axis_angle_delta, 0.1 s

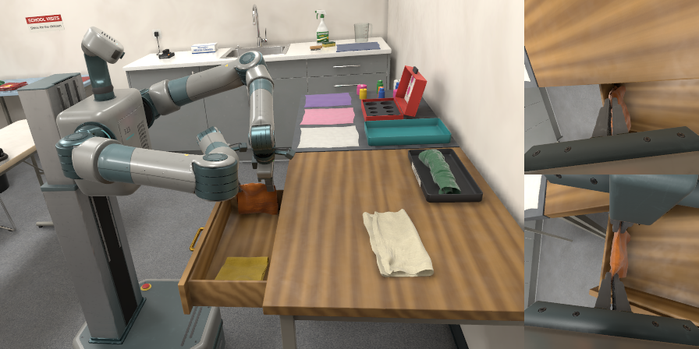R 427 76 820, 14 46 -88, 0 -88 -47, 5. L 544 75 820, -2 47 -88, 0 -88 -47, 4. Base. Camera 750 -1263 1497, -15 89 -42, 99 13 -9

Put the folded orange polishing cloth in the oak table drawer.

right position: 0.0 -2.5 -1.8; rotation: 1.00 0.05 -0.02 2.5; gripper: 0.3
left position: -0.1 -2.5 -1.8; rotation: 0.99 -0.13 -0.10 2.2; gripper: 0.2
base: 0.0 0.0 0.0
